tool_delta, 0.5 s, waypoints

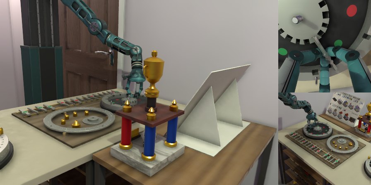R -12 315 1175, -7 100 5, -26 -7 96, 2, tips 0 -9 151, 9 5 151, -8 4 150. Base. Camera 353, 1 24 97, 100 -5 0

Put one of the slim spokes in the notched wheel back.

R500501499500500500512t500492501i506503501m493504502 B500500500
